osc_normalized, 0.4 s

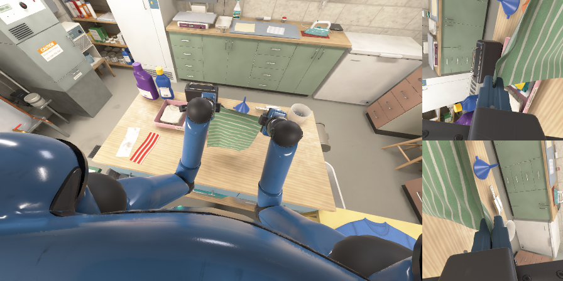R 539 -129 393, 80 6 -60, 60 -12 79, 6. L 548 106 413, 79 -1 -62, -62 -2 -79, 2. Base. Camera 98 15 851, 52 11 -85, 21 -98 0

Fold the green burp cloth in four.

[-0.051, -0.004, 0.061, -0.136, 0.054, 0.060, 1.00, -0.076, 0.026, -0.063, -0.003, 0.020, -0.083, 1.00, 0.000, 0.000, 0.000]
